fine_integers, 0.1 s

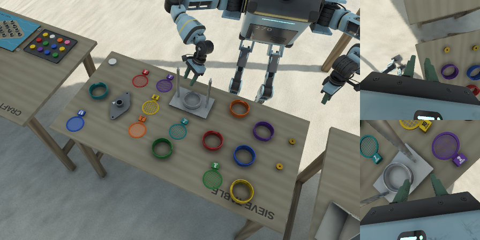R 500 -396 95, 33 -29 -90, -72 -69 -4, 53. L 557 271 218, 6 10 -99, 81 -59 -1, 24. Base. Camera 1443 -218 1241, -51 -12 -85, -24 97 1
49999,-39631,9451,26958,-11597,6464,5295,55702,27146,21793,-27488,-13898,-1522,2382,0,0,0

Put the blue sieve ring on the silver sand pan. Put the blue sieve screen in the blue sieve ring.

45904,-40535,9252,26942,-11606,6427,5295,56714,29898,19488,-25271,-17097,-1803,2381,2,1,0
